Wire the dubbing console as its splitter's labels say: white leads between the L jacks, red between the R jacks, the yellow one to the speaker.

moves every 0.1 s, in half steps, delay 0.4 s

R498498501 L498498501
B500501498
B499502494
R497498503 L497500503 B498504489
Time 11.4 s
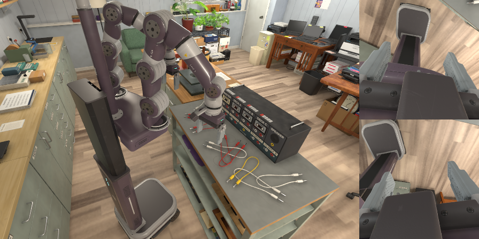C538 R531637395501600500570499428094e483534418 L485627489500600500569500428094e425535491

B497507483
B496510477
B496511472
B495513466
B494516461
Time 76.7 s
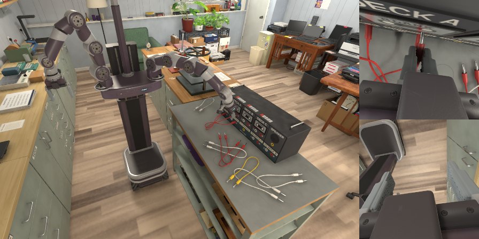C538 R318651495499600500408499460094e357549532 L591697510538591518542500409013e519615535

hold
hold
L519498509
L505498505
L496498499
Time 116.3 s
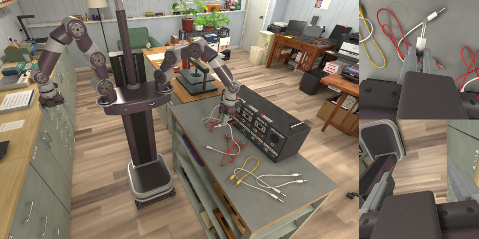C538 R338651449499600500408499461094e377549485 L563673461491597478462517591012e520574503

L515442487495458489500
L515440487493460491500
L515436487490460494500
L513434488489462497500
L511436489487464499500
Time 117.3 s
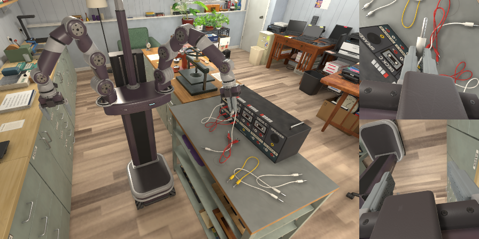C538 R337651449499600500408499461094e377549485 L571642453527592471416537539012e505560508

L508436490480474501500
L508438490479474500500
L508438490479474498500
L508436492478476496500
L508434492478476496500
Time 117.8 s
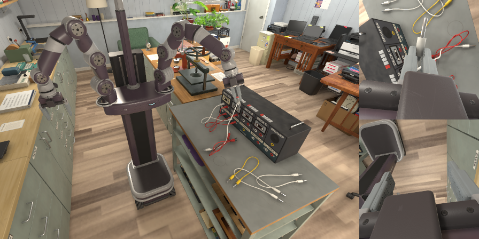C538 R337651449499600500408499461094e377549485 L574625450533586461408539508012e500556512

L506430492476476496500
L505430495477476498500
L506424498475478499500
L504422501473480499500
L503418503471480500500
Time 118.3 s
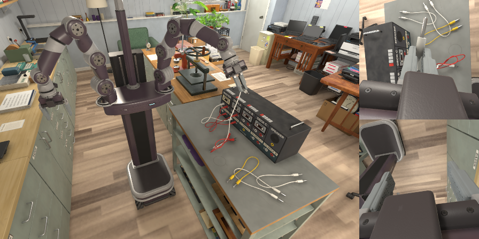C538 R337651449499600500408499461094e377549485 L576608447545576453411540478012e494553515

L502416506471480500500
L500416508469482500500
L500414508466482499500
L501414510464482497500
L501412512464482497500
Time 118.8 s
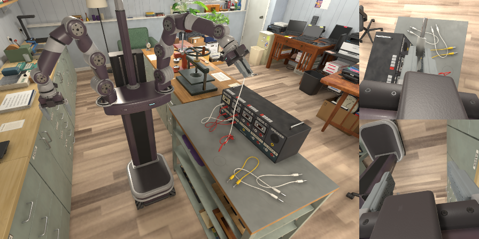C538 R337651449499600500408499461094e377549485 L577587447556563446418531452012e489551519

L499414513466480497500
L499416511467480495500
L500424508469482494500
L500440508476484494500
L501466504486490495500
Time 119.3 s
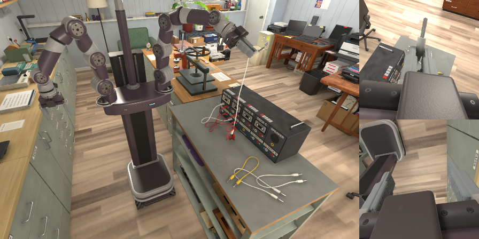C538 R337651449499600500408499461094e377549485 L578564449566544439429513431012e483549524

L501488502
hold
hold
hold
hold
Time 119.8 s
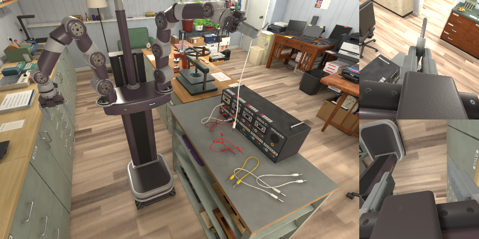C538 R337651449499600500408499461094e377549485 L577549450576528441439500421012e480548526

L502502501
hold
hold
hold
hold
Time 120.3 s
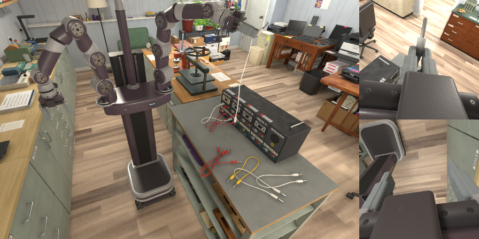C538 R337651449499600500408499461094e377549485 L578549451576528441439500421012e480548525

hold
hold
hold
hold
hold
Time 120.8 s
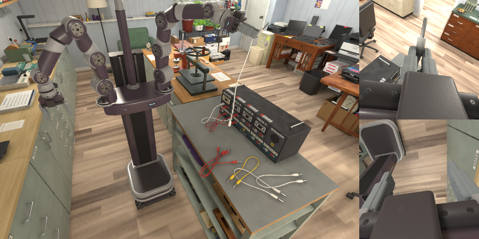C538 R337651449499600500408499461094e377549485 L578549451576529441439500421012e480548525

hold
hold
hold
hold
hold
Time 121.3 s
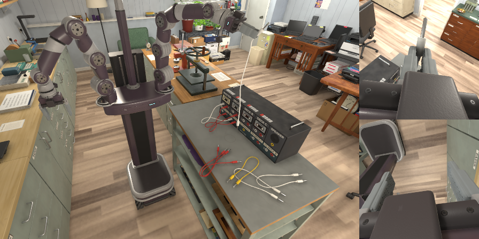C538 R337651449499600500408499461094e377549485 L578549451576529441439500421012e480548525

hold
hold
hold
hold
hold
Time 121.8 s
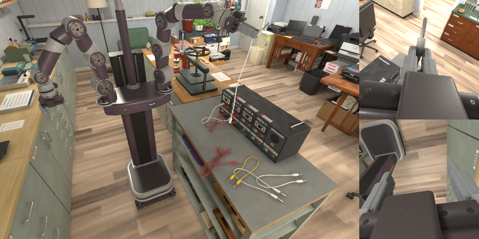C538 R337651449499600500408499461094e377549485 L578549451576529441439500421012e480548525

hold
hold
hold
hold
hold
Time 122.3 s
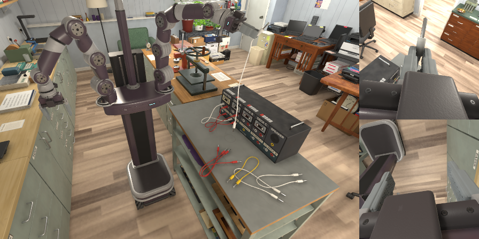C538 R337651449499600500408499461094e377549485 L578549451576529441439500421012e480548525

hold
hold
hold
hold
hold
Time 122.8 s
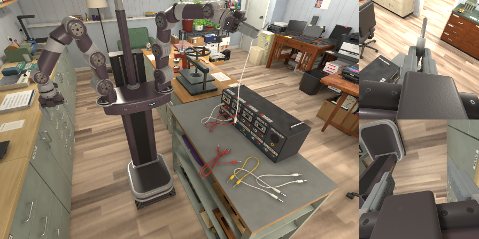C538 R337651449499600500408499461094e377549485 L578549451576529441439500421012e480548525

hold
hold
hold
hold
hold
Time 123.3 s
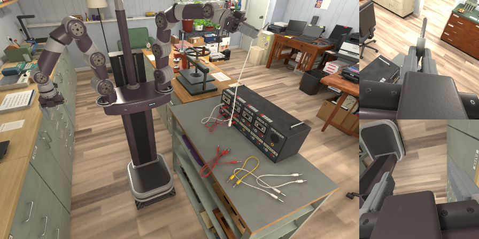C538 R337651449499600500408499461094e377549485 L578549451576529441439500421012e480548525

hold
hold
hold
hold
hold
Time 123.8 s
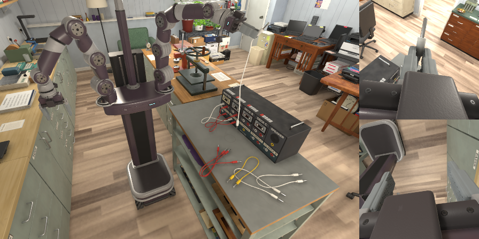C538 R337651449499600500408499461094e377549485 L578549451576529441439500421012e480548525

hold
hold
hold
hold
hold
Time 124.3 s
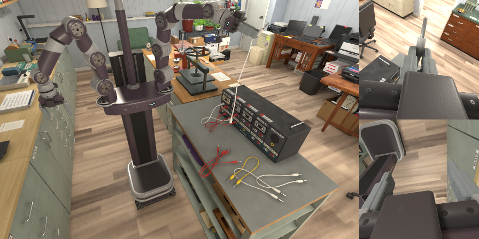C538 R337651449499600500408499461094e377549485 L578549451576529441439500421012e480548525

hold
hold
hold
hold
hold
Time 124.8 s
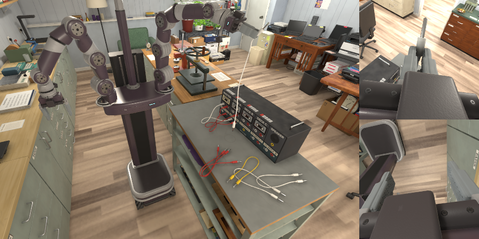C538 R337651449499600500408499461094e377549485 L578549451576529441439500421012e480548525

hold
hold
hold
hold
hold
